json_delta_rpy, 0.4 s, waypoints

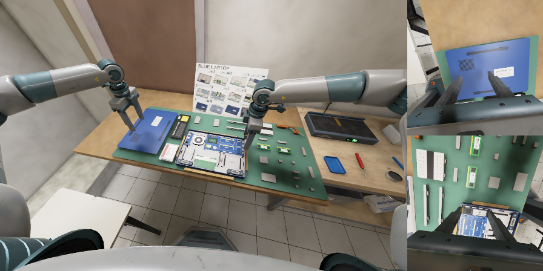R 562 -170 85, 0 0 -100, -99 14 0, 79. L 606 382 119, 0 0 -100, 99 -15 0, 76. Base. Camera 134 7 601, 65 5 -76, 8 -100 0

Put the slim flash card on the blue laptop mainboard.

{"right": {"position": {"x": -0.6, "y": 26.7, "z": -34.8}, "rotation": {"roll": 0.3, "pitch": -0.1, "yaw": 0.0}, "grip": 0.60}, "left": {"position": {"x": -0.1, "y": 0.2, "z": -0.2}}, "base": {"forward": -0.1, "left": 0.0, "turn_left": 0.0}}
